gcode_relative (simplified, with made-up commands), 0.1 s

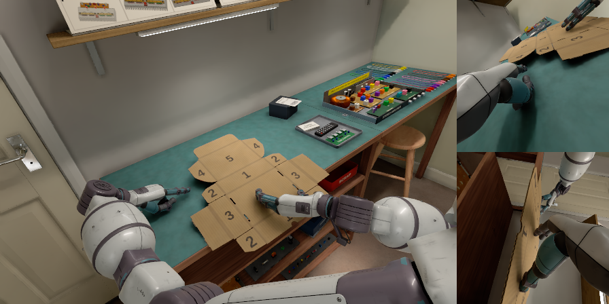R 604 61 818, 85 -36 -39, 45 88 16, 119, tips 19 -14 151, 30 130 153, 6 130 155. L 828 401 783, 4 -20 -98, -24 95 -20, 0, tips 39 -102 108, 37 -171 128, 8 -38 96. Base. Camera 159 499 1431, 72 -42 -56, -57 -82 -11

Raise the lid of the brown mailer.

T2 G91 G1 X0.4 Y-0.4 Z-0.3 A-0.2 B-0.1 C0.0 S0.0
T2 M100 (index) 0.3 -1.5 -1.4
T2 M100 (middle) 0.0 -1.1 -1.3
